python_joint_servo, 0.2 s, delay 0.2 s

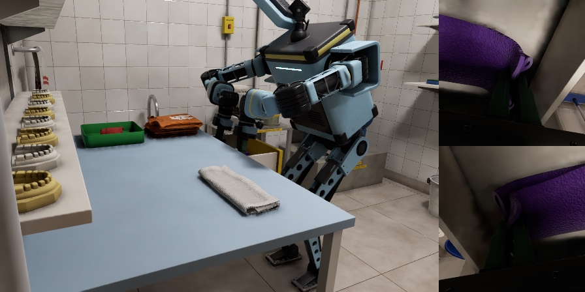R joints 98 45 -96 127 51 -89 87, 405 -192 709, 19 -12 -97, 4 99 -11, 6. L joints 106 14 -103 112 -122 88 -78, 407 26 710, 21 10 -97, -1 100 10, 7. Torso joints 338. Base. Camera 1093 1146 1129, -44 -85 -28, -89 46 3
right.servo_j([1.715, 0.784, -1.670, 2.217, 0.898, -1.549, 1.524])
right.gripper.move(0.006)
left.servo_j([1.858, 0.251, -1.804, 1.952, -2.121, 1.541, -1.358])
left.gripper.move(0.007)
torso.move(0.338)
base.move(0.000, 0.000, 0.000)

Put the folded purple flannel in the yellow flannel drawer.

right.servo_j([1.714, 0.778, -1.682, 2.206, 0.886, -1.543, 1.523])
right.gripper.move(0.000)
left.servo_j([1.852, 0.249, -1.811, 1.943, -2.129, 1.537, -1.360])
left.gripper.move(0.008)
